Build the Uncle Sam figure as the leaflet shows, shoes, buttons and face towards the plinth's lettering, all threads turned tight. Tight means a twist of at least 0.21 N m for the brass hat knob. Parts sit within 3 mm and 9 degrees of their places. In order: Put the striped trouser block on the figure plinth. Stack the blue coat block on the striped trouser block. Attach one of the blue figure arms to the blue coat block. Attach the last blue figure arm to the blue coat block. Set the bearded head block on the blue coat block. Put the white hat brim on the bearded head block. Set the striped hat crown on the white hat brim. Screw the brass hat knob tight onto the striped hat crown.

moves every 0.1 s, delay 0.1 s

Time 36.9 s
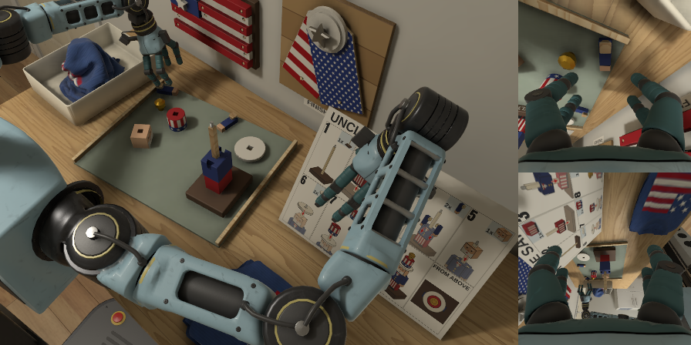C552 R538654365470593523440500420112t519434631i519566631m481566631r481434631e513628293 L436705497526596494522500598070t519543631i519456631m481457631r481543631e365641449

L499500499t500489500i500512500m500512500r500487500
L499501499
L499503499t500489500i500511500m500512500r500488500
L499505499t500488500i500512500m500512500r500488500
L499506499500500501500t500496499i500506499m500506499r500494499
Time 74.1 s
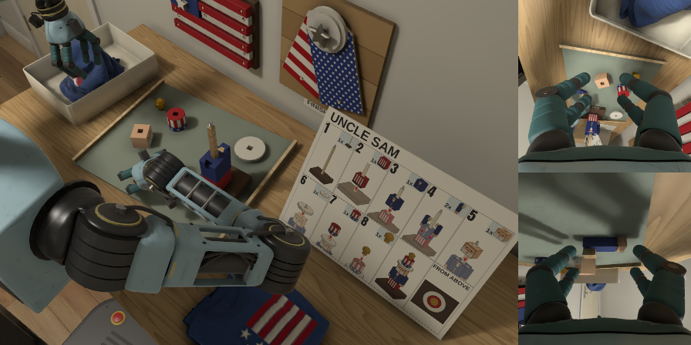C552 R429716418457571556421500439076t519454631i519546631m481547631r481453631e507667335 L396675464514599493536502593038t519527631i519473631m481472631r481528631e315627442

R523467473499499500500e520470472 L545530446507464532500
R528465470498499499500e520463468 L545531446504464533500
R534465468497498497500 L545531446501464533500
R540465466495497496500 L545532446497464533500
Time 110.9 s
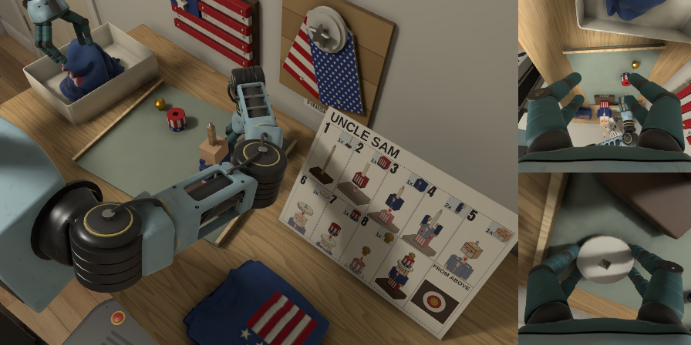C552 R493721441500600500400500502064t520460631i519541631m481542631r481459631e498650366 L387669474531593478558500581062t519539631i519461631m481461631r481539631e311617438

R497465494i500461490m500460490r500538491
R494452490t499523496m500461490r500537491
R492442487500501500500
R491435484
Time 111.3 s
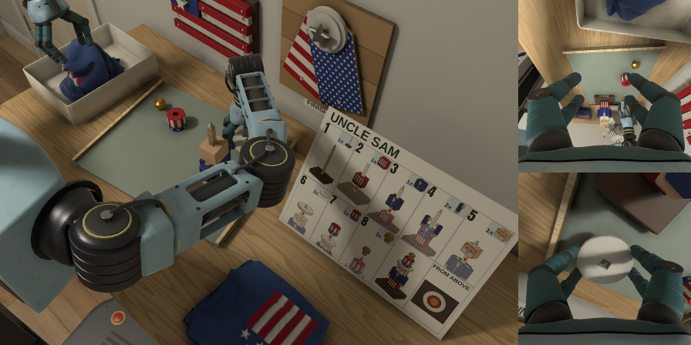C552 R492710440500600501400500502065t520460631i519541631m481542631r481459631e501647364 L387669474531593478558500581062t519539631i519461631m481461631r481539631e311617438

R490431482
R489429481
R489429481499501500500
R488429481
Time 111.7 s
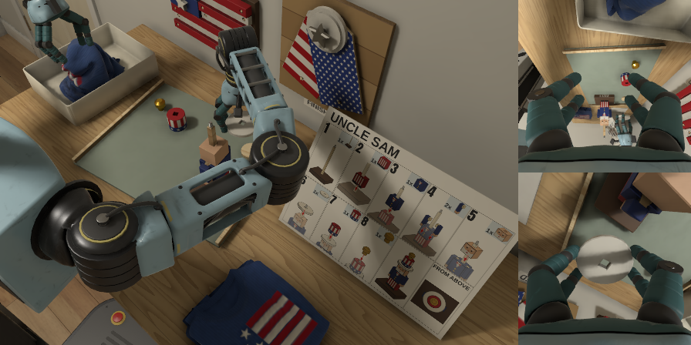C552 R489689435501600501400501503065t520460631i519541631m481542631r481459631e506639360 L387669474531593478558500581062t519539631i519461631m481461631r481539631e311617438

R488430481
R487434478e504467493
R485440475499501501500e504465491
R480455468i501462490m501461490r501537491e506466485
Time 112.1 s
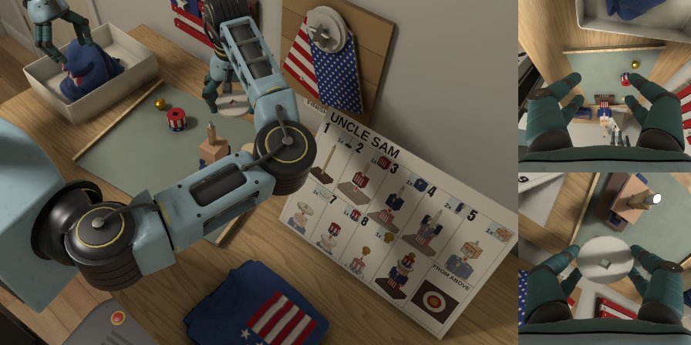C552 R485667429501600501400501504065t520460631i519541631m481542631r481459631e508630358 L387669474531593478558500581062t519539631i519461631m481461631r481539631e311617438

R476472461499502501500e508476481
R475490459499502500500e510487478
R476502461499502500500
R482508470 L501499499
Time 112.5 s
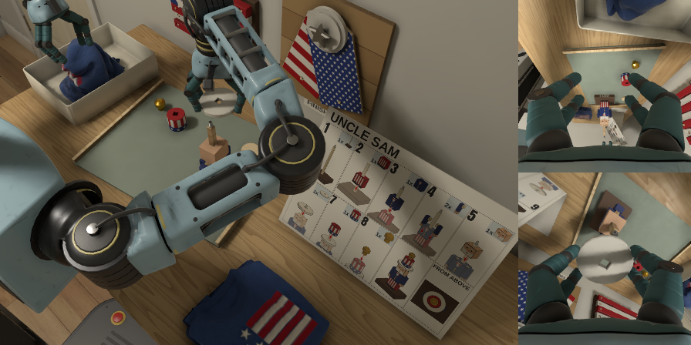C552 R478659418501600501400501505065t520460631i519541631m481542631r481459631e511621352 L387668474531593478558500581062t519539631i519461631m481461631r481539631e311617438

R488509480499501501500i501462490m501461490r501537491
R494506489i501462490m501461490r501537491
Ri501462490m501461490r501537491
R499501497i501462490m501461490r501537491
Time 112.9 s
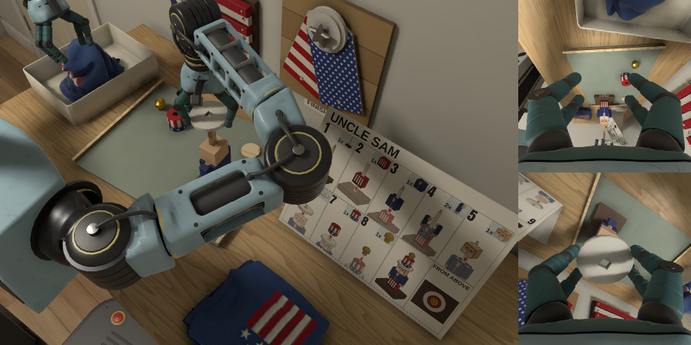C552 R474661412501600500400501507065t520460631i519541631m481542631r481459631e513622348 L387668474531593478558500581062t519539631i519461631m481461631r481539631e311617438

Ri501462490m501461490r501537491
Ri501462490m501461490r501537491
Ri501462490m501461490r502537491
Ri502462490m502461490r502536491
Ri502462490m502462490r502536491
Ri502462490m502462490r502537491
Ri502462490m502462490r502537491
Ri502462490m502462490r502536491
Ri502462490m502462490r502536491
Ri502462490m502462490r502536491
Ri502462490m502462490r502536491
Rt498523497i502462491m502462491r502536492
R500501498i502462491m502462491r502536492
R501503498501499500500i502462490m502462490r502537491
R501506498501498500500t499524496i502461490m502460490r502538491
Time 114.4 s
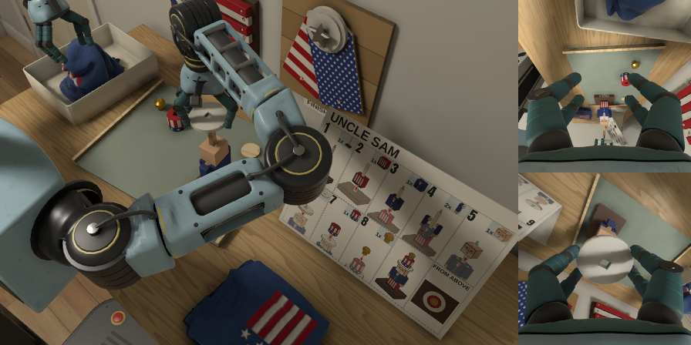C552 R474661412500600500400500507065t519460631i519541631m481542631r481459631e513622348 L387668474531593478558500581062t519539631i519461631m481461631r481539631e311617438

R501509498501497501500t499525496i502460489m502459489r502539490
R501512498i502459489m502459489r502540490
R501514498500498501500i502459489m502459489r502540490
R501516499i502459489m502459489r502539490
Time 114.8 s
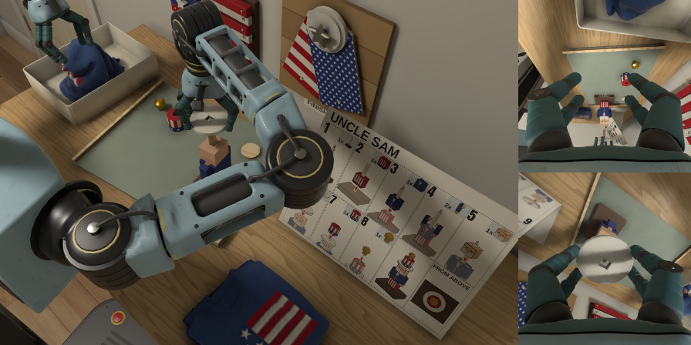C552 R474664412500600501400500505065t519460631i519541631m481542631r481459631e513623347 L387668474531593478558500581062t519539631i519461631m481461631r481539631e311617438

R500518499i502460489m502459489r502539490
R500525498i502460489m502459489r502539490
R500530498i502460489m502459489r502539490
R500531498i502460489m502459489r502539490
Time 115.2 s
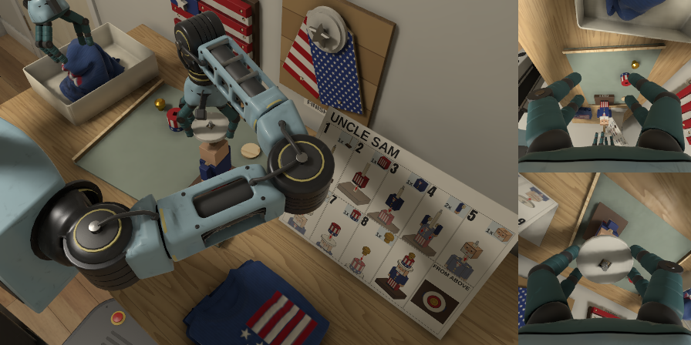C552 R474670412499600500400499503065t519460631i519541631m481542631r481459631e514626346 L387668474531593478558500581062t519539631i519461631m481461631r481539631e311617438

R500527499i502460489m502459489r502539490
R500519499i502460489m502459489r502539490
R500512499i502460489m502459489r502539490
R500506499i502460489m502459489r502539490
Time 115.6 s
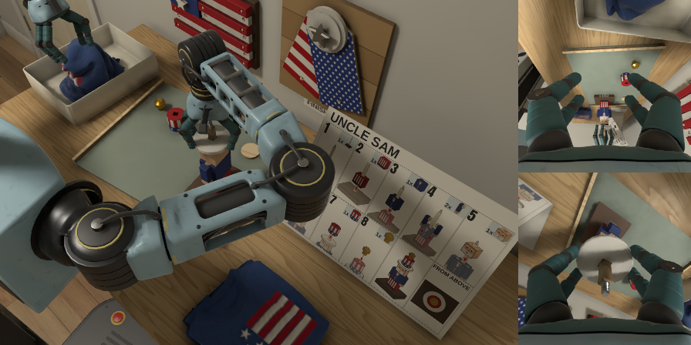C552 R474679412499600500400499503065t519460631i519541631m481542631r481459631e514630346 L387668474531593478558500581062t519539631i519461631m481461631r481539631e311617438

Ri502460489m502459489r502539490
Ri502460489m502459489r502539490
Ri502460489m502459489r502539490
Ri502460489m502459489r502539490
Ri502460489m502459489r502539490
Rt499519498i502469494m502468494r502530495 L501500498500499500500t500497500i500503500m500504500r500497500
Rt500506500i501489500m501489500r501510500 L506503497501497501500t500493500i500510499m500510499r500490499
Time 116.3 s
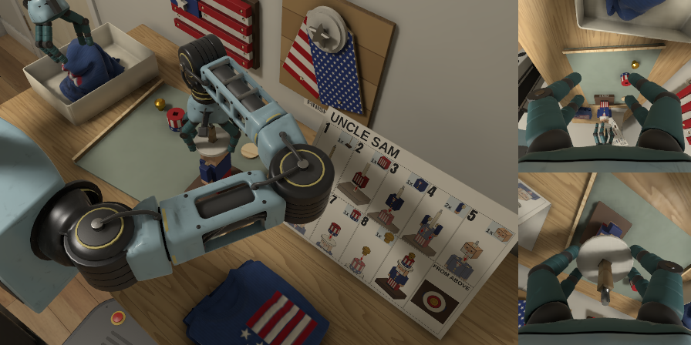C552 R474680412499600500400499503065t519460631i519541631m481542631r481459631e514630346 L387668474531593478558500581062t519539631i519461631m481461631r481539631e311617438

Rt500499500i500501500m500501500r500499500 L514507496502493502500t500497500i500503500m500503500r500497500
Rt500497500i500503500m500503500r500497500 L527514494503487505500t500490499i500514498m500513498r500486498
Rt500495500i500505500m500505500r500496500 L540520492504480507500t500501500i500498500m500498500r500502500
R501496498t499490500i500510500m500510500r500490500 L551526489504475509500
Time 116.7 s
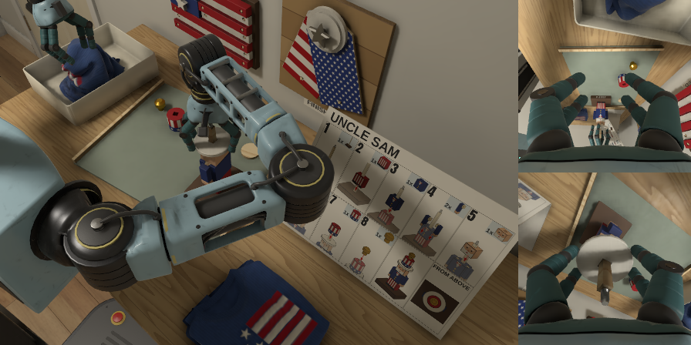C552 R474680412499600500400499503070t519458631i519543631m481544631r481457631e514630346 L391671474530594481553500585050t519533631i519467631m481467631r481533631e312616439

R501489498501499500500t499491500m500508500 L559530488504471510500
R504480495502497500500t499495500i500505500m500504500r500495500 L563533487504469511500
R509472490503493500500t500499500 L565534487504468511500
R519468482506486500500 L566535487503468512500
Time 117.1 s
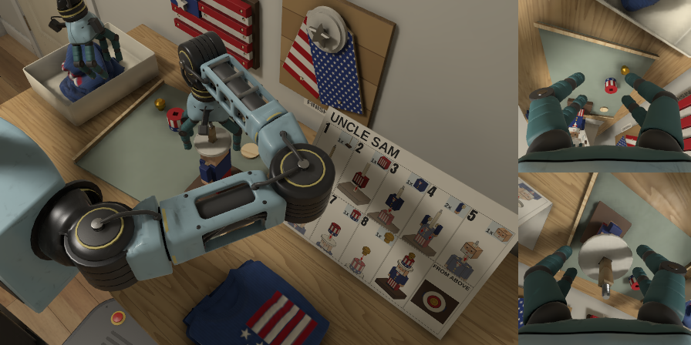C552 R475678412499600501400499503087t518448631i519551631m481552631r481448632e514629345 L407680471522597492527501596054t519535631i519465631m481465631r481535631e326612445

R528466473509478501500 L567535487502468512500
R538468464512471502500 L566535487501469511500
R545469458514466503500 L562533488500470511500
R548471455515463504500 L552530489499474509500
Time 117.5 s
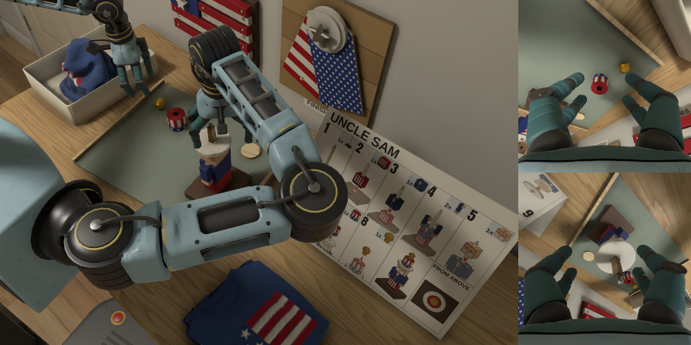C552 R480669407498600508401499487087t519448631i519551631m481551631r481448632e518627333 L425689469511599499497501600054t519535631i519465631m481465631r481535631e352610448

R549472455515462506500 L541526491499480507500
R546473457514463507500 L526519493499487504500
R543475461512466507500 L514513496500493501500
R534480469509473506500
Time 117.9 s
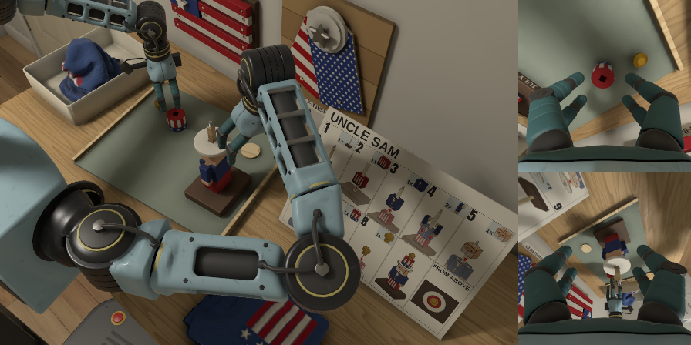C552 R497659392485596522416499446087t519448631i519551631m481551631r481448632e518628307 L441700465500600500469500595054t519535631i519465631m481465631r481535631e372616446

R524485478506480504500
R514491487504488503500
hold
hold
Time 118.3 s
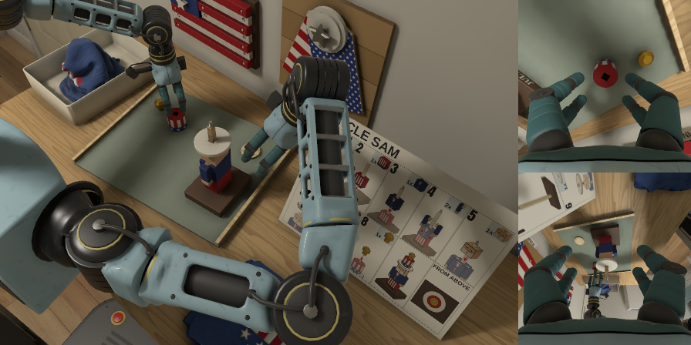C552 R506654384473593525432500426087t519448631i519551631m481551631r481448632e515628298 L443701465500600500467500594054t519535631i519465631m481465631r481535631e374618446

hold
hold
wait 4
R497499501 L497500501
R496499501
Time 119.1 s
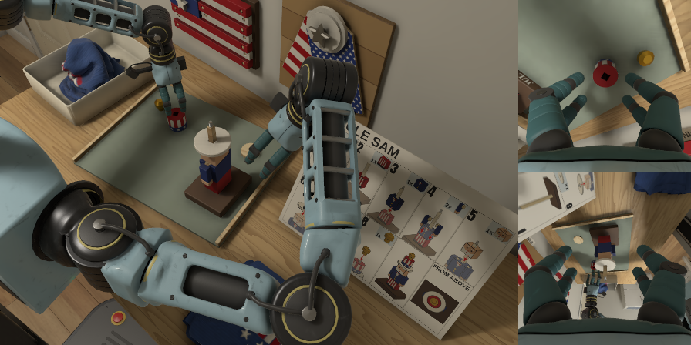C552 R507653383472593525434500425087t519448631i519551631m481551631r481448632e515628297 L443701465500600500467500594054t519535631i519465631m481465631r481535631e374617446

hold
hold
hold
hold
L498505500
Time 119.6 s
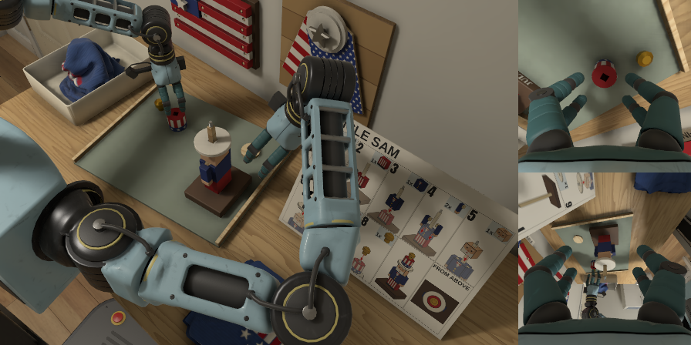C552 R507653383472593525434500425087t519448631i519551631m481551631r481448632e515628298 L443702465500600500467500594054t519535631i519465631m481465631r481535631e374618446

L499512500
L499523500500500501500
L499531500
L499533499
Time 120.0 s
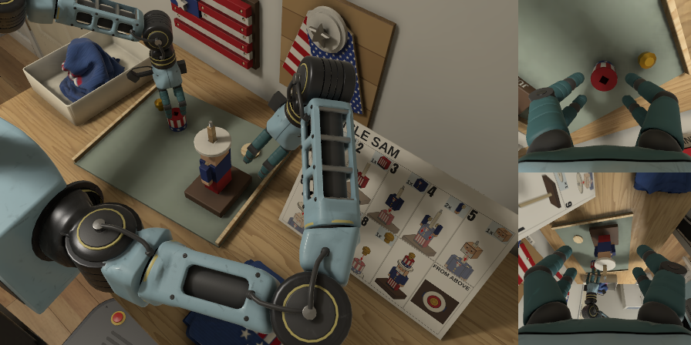C552 R507653383472593525434500425087t519448631i519551631m481551631r481448632e515628298 L443706466500600500467500594054t519535631i519465631m481465631r481535631e375619446

L499531499e506523500
L499523499
L499516499
hold
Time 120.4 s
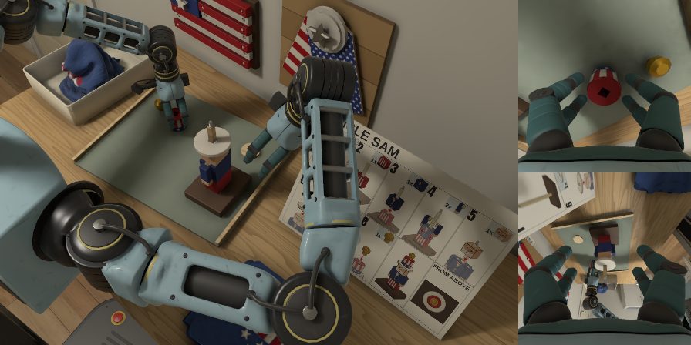C552 R507653383472593525434500425087t519448631i519551631m481551631r481448632e515628298 L443715466499600500467500594054t519535631i519465631m481465631r481535631e377626446

hold
hold
hold
Lt500494500i500506500m500506500r500494500
Lt500488500i500512500m500512500r500488500
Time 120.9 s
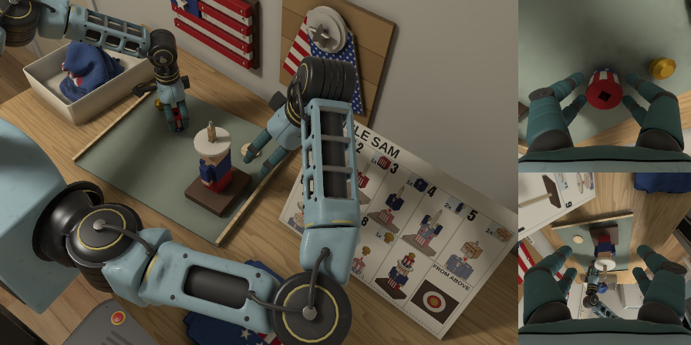C552 R507653383472593525434500425087t519448631i519551631m481551631r481448632e515628298 L443717465499600500467500594054t519535631i519465631m481465631r481535631e377627446

Lt500488500i500512500m500512500r500488500
Lt500489500i500512500m500512500r500488500
Lt500496499i500506499m500506499r500494499
Lt500487495i500520492m500522492r500479492
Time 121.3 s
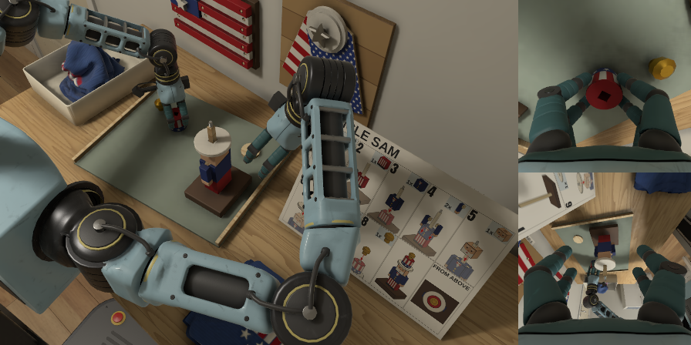C552 R507653383472593525434500425087t519448631i519551631m481551631r481448632e515628298 L443717465499600500467500594031t519523631i519476631m481475632r481525631e377627446

L498500500t500477489i500535482m500536481r500465482
Lt500474487i500540477m500542475r500459476
L498499500t499476489i500538479m500541477r500460477
L499495499m500540477
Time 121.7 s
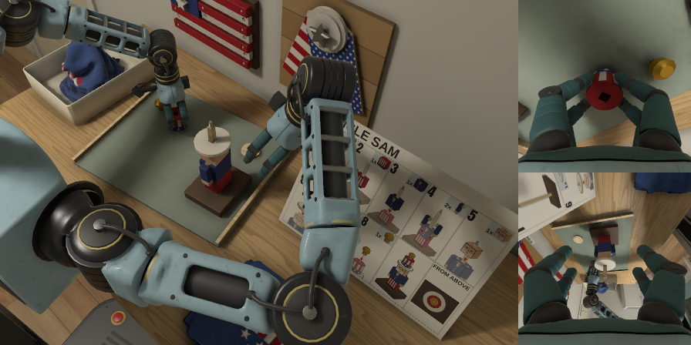C552 R507653383472593525434500425087t519448631i519551631m481551631r481448632e515628298 L443717466499600500467500594024t520519629i519479630m481477630r481523630e377627446

L499489498i500537479r500461478
L502479495500501500500
L505469490500502500500
L509458481500504500500
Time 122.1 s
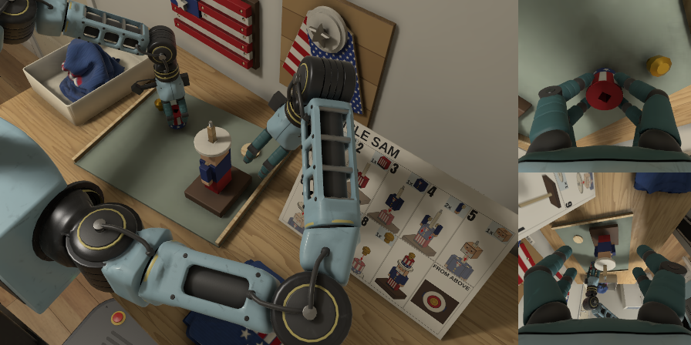C552 R507653383472593525434500425087t519448631i519551631m481551631r481448632e515628298 L443713465499600500467500595024t520519629i519479630m481477630r481522630e377626446

L513450474500505500500
L516445468500507500500
L519443464500508500500
L519442463500508500500
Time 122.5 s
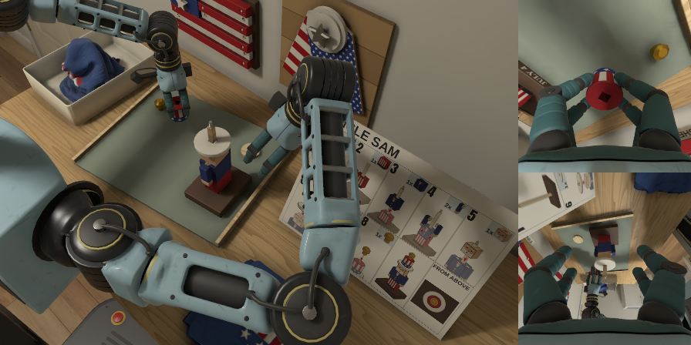C552 R507653383472593525434500425087t519448631i519551631m481551631r481448632e515628298 L448698457500600500473500596024t520519629i519479630m481477630r481522630e377618445

L520441462500508500500
L520441462500508500500
L520441462499508500500
L520441462499508500500
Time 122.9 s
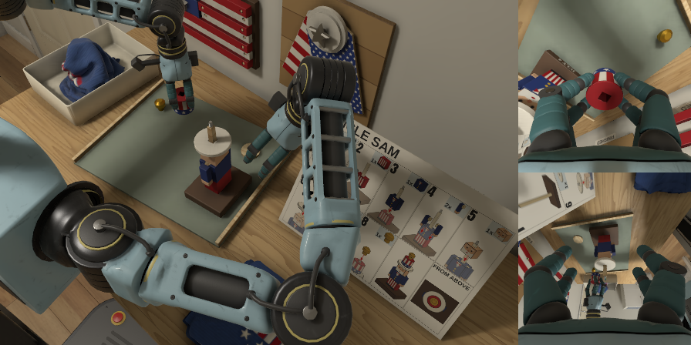C552 R507653383472593525434500425087t519448631i519551631m481551631r481448632e515628298 L455680446500600501481499598024t520519629i519479630m481477630r481522630e379609441

L520442462499508500500
L521446460500509500500t498479491i501537478m501540476r501461477
L522451458500510500500
L524462453500510500500
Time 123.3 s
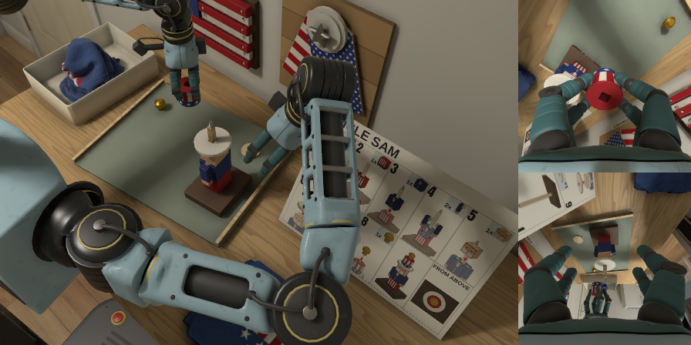C552 R507653383472593525434500425087t519448631i519551631m481551631r481448632e515628298 L461664435500600500489500599024t520519629i519479630m481477630r481522630e384602435

L526473451499511499500i501537479m501540476r501461477
L525487452499510499500
L522496458499509499500
L516502469500507499500
